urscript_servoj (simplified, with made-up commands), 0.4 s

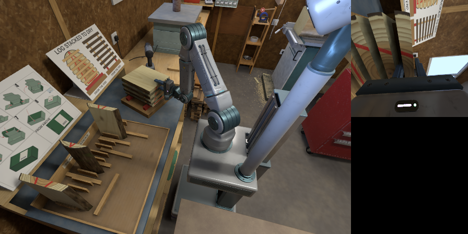R joints 46 43 -1 140 154 93 -90, 475 -304 191, 93 -36 0, 0 -1 100, 28. Torso joints 599. Base. Camera 160 547 844, 14 -67 -73, -97 -23 2
servoj([0.8065, 0.7421, -0.0159, 2.4514, 2.6922, 1.6179, -1.5777])
rq_move(190)
set_torso([0.599])
set_base([0.000, 0.000, 0.0000])

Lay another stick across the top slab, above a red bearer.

servoj([0.9121, 0.7372, -0.0912, 2.5026, 2.5238, 1.6798, -1.5691])
rq_move(192)
set_torso([0.598])
